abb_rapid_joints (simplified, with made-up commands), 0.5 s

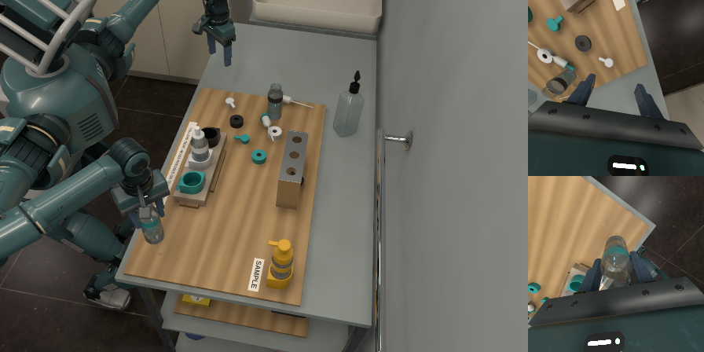R joints 135 64 -117 125 -67 91 102, 346 -261 167, 0 0 -100, -72 -70 0, 48. L joints 131 71 -108 113 -69 104 -87, 369 332 204, 1 0 -100, -76 65 -1, 70. Torso joints 262. Base. Camera 681 -761 1004, -9 63 -78, 98 18 3
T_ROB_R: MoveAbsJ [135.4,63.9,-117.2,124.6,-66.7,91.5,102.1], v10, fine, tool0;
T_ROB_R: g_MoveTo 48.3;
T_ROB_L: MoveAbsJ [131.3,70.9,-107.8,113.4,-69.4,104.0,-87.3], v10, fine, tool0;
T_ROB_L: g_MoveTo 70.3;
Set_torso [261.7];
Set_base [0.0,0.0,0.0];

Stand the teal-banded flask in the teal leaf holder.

T_ROB_R: MoveAbsJ [133.6,43.6,-111.6,117.6,-58.5,85.5,112.6], v300, fine, tool0;
T_ROB_R: g_MoveTo 38.5;
T_ROB_L: MoveAbsJ [131.3,71.0,-107.8,113.4,-69.4,104.0,-87.3], v10, fine, tool0;
Set_base [0.0,-0.1,0.0];
